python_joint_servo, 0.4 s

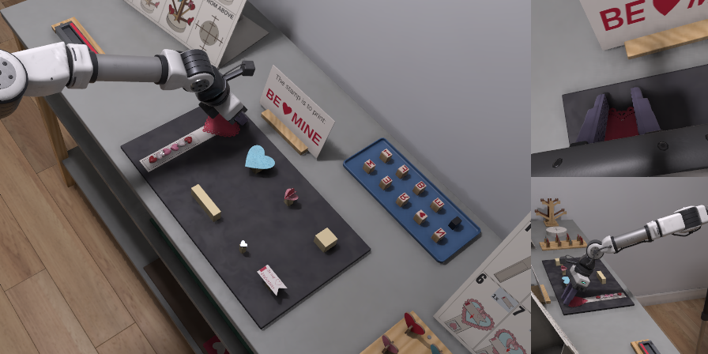R joints -28 93 120 51 77 41 -20, 1017 57 25, 49 -4 -87, -6 -100 1, 30. Torso joints 629. Base. Camera 420 -573 1040, 43 37 -82, 74 -66 9
arm.servo_j([-0.486, 1.630, 2.097, 0.887, 1.340, 0.715, -0.350])
arm.gripper.move(0.030)
torso.move(0.629)
base.move(0.000, 0.000, 0.000)

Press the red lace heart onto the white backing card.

arm.servo_j([-0.486, 1.628, 2.090, 0.882, 1.333, 0.725, -0.335])
